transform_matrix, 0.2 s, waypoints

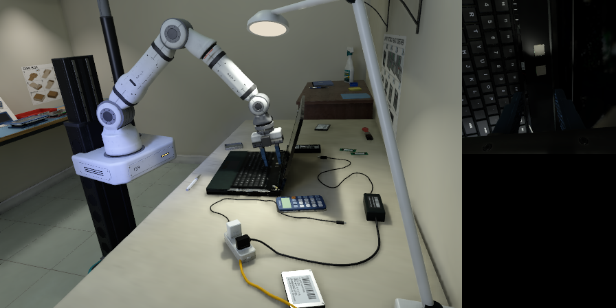R 626 225 61, 16 6 -98, 92 34 17, 40. Base. Camera 1113 -732 505, -54 76 -35, 83 55 -9
matrix: -0.348 0.923 0.165 0.626 0.937 0.343 0.059 0.225 -0.002 0.175 -0.985 0.061; gripper: 0.040
base: 0.000 0.000 0.000

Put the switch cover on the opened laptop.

matrix: -0.352 0.922 0.158 0.605 0.936 0.348 0.053 0.218 -0.006 0.166 -0.986 0.083; gripper: 0.079
base: -0.001 0.000 0.000
